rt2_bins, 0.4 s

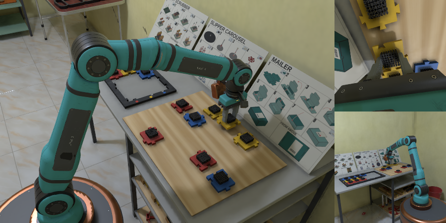R 773 -248 59, 0 0 -100, -98 19 0, 41. Camera -84 -807 893, 52 58 -63, 76 -66 2

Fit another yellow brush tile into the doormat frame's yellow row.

0 115 206 143 128 128 128 182
